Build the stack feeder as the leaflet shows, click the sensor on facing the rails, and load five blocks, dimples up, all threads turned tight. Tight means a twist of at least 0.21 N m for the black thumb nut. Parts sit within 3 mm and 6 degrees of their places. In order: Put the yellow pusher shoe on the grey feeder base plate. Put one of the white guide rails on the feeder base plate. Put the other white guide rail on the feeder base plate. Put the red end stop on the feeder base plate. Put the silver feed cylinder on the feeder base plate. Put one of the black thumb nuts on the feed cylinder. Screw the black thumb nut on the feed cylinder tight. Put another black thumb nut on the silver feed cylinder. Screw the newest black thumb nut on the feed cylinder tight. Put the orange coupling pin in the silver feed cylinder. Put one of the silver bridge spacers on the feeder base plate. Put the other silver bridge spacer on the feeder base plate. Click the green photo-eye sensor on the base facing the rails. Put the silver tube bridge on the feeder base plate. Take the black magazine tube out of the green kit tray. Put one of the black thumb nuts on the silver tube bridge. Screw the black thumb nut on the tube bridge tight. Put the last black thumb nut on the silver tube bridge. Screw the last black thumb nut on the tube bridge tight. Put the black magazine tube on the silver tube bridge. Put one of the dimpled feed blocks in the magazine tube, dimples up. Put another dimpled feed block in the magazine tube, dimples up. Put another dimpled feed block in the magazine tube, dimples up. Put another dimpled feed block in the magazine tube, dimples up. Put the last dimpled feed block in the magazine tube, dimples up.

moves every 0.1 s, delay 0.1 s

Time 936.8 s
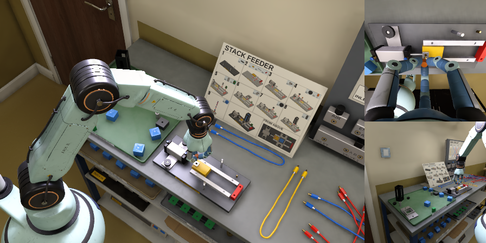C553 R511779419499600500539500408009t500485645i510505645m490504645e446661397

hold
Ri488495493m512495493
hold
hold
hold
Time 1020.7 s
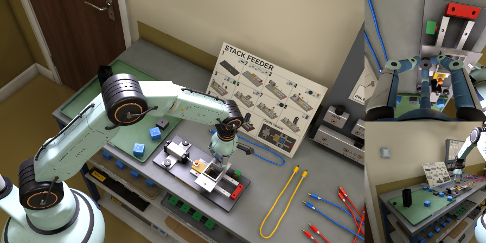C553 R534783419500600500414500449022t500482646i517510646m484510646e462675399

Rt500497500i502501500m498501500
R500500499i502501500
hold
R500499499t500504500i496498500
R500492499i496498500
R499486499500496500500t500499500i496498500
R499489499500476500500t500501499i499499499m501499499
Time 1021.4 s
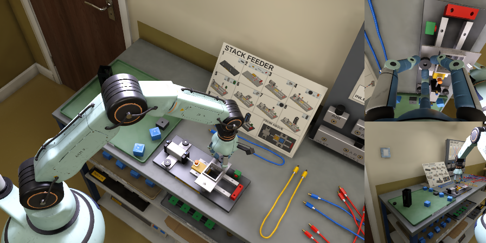C553 R534781419500600500414500448024t500481647i517510647m482511647e461674398

R500496500499454500500t500505498i495497497m507496497
R501500501499443500500t500508497i492495496m509495496
R500500501500442500500t500503501i499499501m502499501
R499500500500442500500m500500503
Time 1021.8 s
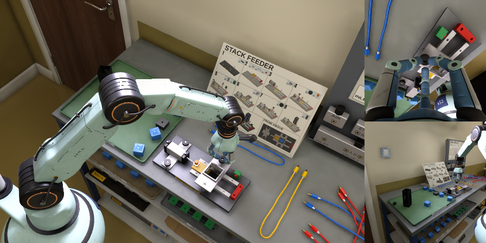C553 R534779419500600499456499410013t500485645i512507644m487508644e461674398

R500500499500443500500t500499501i501501501m499500501
R500500500500441500500t500506497i492496496m508495496
R500500500500442500500t500500501i501501501m501500500
R500500500500443500500t500498501m498501502
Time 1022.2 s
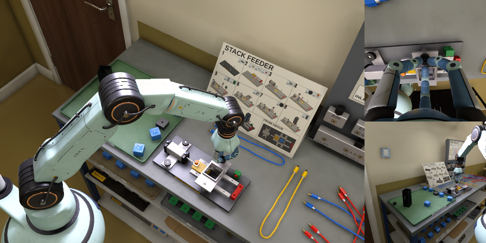C553 R534778419500600500552500415006t500488645i509505644m490506644e460673398

R500500500500443500500
R500500500499442500500i502501501m498501501
R500500500499442500500
R500500500500443500500
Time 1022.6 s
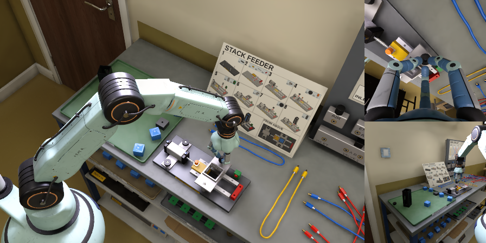C553 R534778419500600500597500476014t500485646i513508647m487507647e460673398

R500500500500442500500
R500500500499441500500
R500500500499442500500
R500500500500442500500
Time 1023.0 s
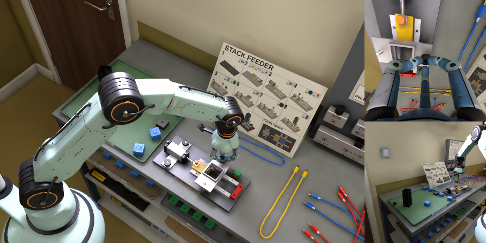C553 R534778419500600500580500560015t500484646i513508647m487507647e460673398

R501500500500441500500
R500500500499442500500
R500501500499442500500
R500500500499441500500
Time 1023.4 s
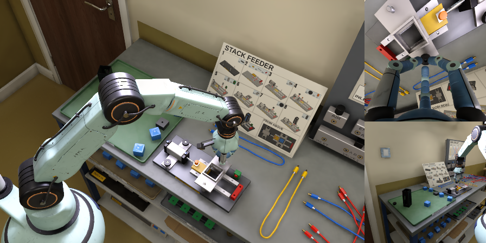C553 R534778419500600500494500600015t500484646i513508647m487507647e460674398

R500501500500446500500
R500505500500467500500
R500509500500488500500
R500507500
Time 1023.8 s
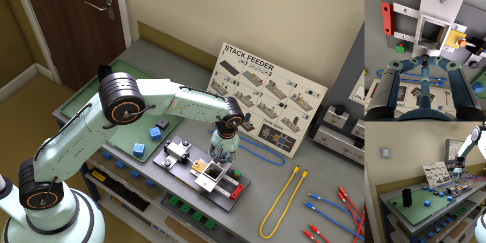C553 R534779419500600500437500578015t500484646i513508647m487507646e461674398

hold
Ri499500500
Rm499502502
R500505499499505501500
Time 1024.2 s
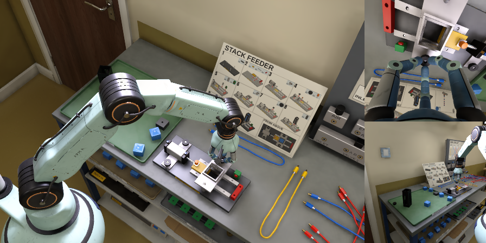C553 R534780419501600501435500576014t500484646i514508647m487507645e461674398

R500505499499525501500
R500505499499547501500
R499505499500557501500m497501503
R499505499500559501500
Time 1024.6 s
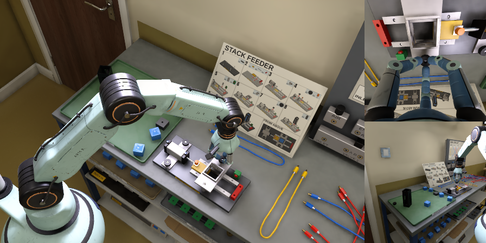C553 R534780419500600500477500597014t500484646i514507647m489508645e461674398

R499505499499560501500i499501500m496500503
R500506499499560501500
R499506500500560501500m495500503
R499506500500559501500
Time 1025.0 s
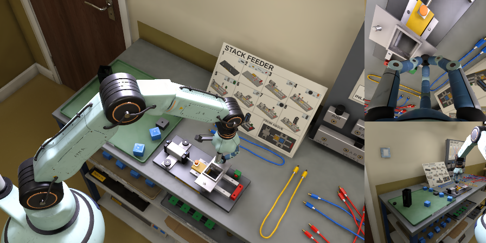C553 R534780419500600500561500579013t500484646i514507647m489508646e461674398

R499506499500559501500m494501504
R499506499500559501500m493501504
R499506500500560501500m492501504
R499506500500560501500
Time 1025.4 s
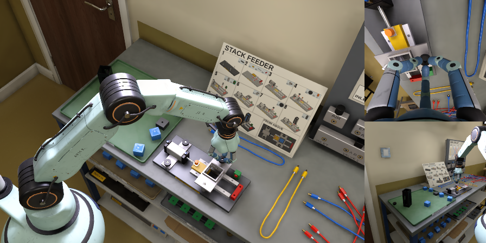C553 R534780419500600499600500504013t500484646i513508647m490507646e461674398

R499506500501560500500m491502504
R499506500501559500500
R498506501501560501500m491503504
R499506501501560501500m490503504
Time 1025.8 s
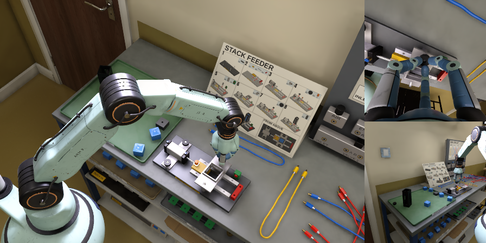C553 R534780418500600499566499425013t500484646i513508647m489506646e461674398

R499506500500559500500
R499506500500559500500m490503505
R500506501501559500500
R500506501500560500500
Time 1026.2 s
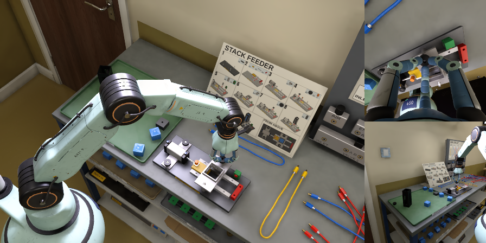C553 R534780418500600500472500404014t500484646i513508647m488507646e461674398

R500506501500559500500m490504505
R500506501500554500500
R500501500500535500500m489504504
R500496500500509500500
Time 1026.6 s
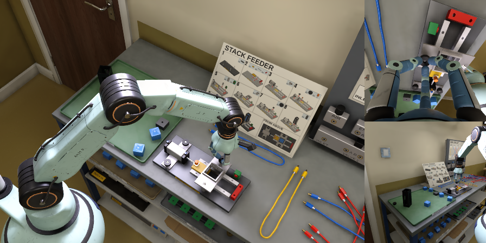C553 R534779418499600500415499447015t500484646i513508647m486508647e461674398

R499496501500479500500
R499497501500454500500m504498498
R500499500500444500500m508497497
R501500499500443500500m508497497
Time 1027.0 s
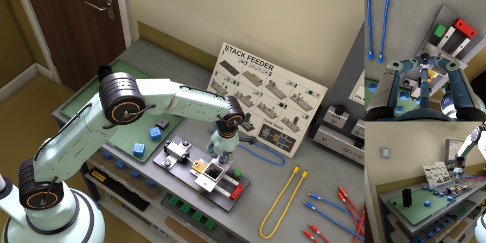C553 R534778419499600500447499415019t500484646i513508647m480510649e461674398

R500500499500442500500
R500500500500442500500
R500500500500442500500
R500501500500441500500
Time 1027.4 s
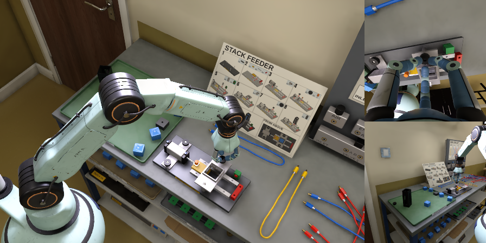C553 R534778419500600499533500406015t500484646i513508647m486508647e461674398

R500501500500442500500
R500500500500442500500
R500500500500442501500
R500500500500443501500
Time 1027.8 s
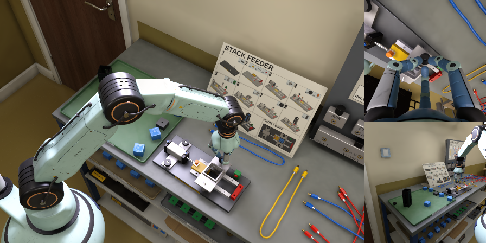C553 R534778419500600500597500477015t500484646i513508647m486508647e461674398

R500500500500443500500
R500500500500442500500
R499500500500441500500
R500501500500442500500
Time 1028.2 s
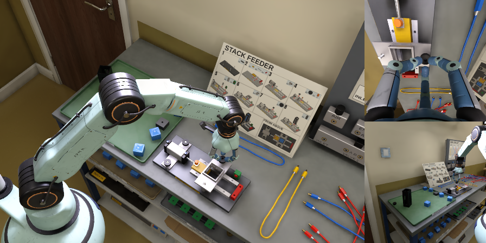C553 R534778419500600500586500551015t500484646i513508647m486508647e461674398

R500500500500442500500
R500500500500442500500
R500500500499442500500
R500501500499442500500
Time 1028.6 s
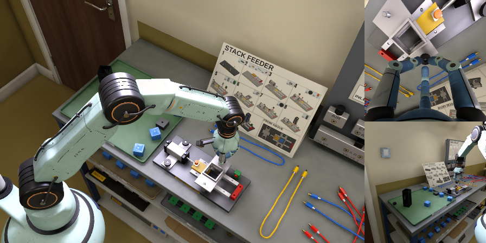C553 R534778419500600500515500599015t500484646i513508647m486508647e460674398

R500500500500442500500
R500501500500446500500
R500506500500465500500
R500510500
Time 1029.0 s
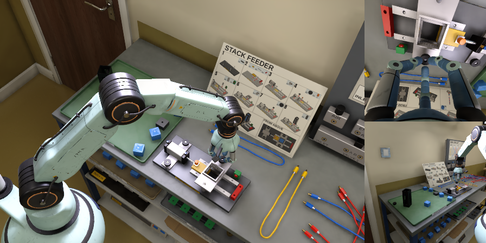C553 R534779419500600500438500579015t500484646i513508647m486508647e461674398

R500507500
hold
R500505499m501500500
hold
R500505499499504500500
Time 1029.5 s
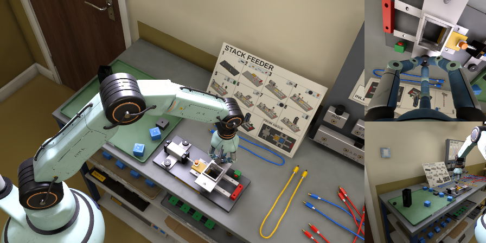C553 R534780419500600500435500576015t500484646i513508646m486507646e461674398

R500505499500525500500
R500506499500547501500m501500500
R500506499500556501500i500501501
R500506499499559500500
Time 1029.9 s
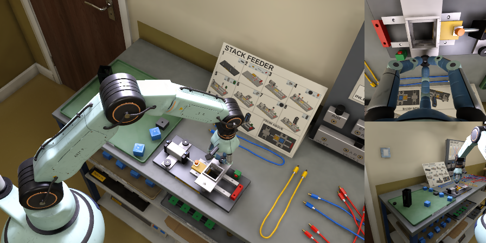C553 R534780419500600500486500599015t500485646i513507646m487509646e461674398

R500505499499560500500t500500501m501499501
R500506500500559501500
R500506499500560501500
R500506499500559500500i499502501m500498501
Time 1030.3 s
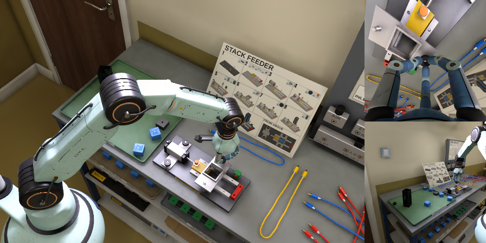C553 R534780419500600500560500580015t500485647i514506647m488509647e461674398

R500506500500559500500
R500506500500559501500i498503501
R500506499500560501500m499497500
R500506499500559501500
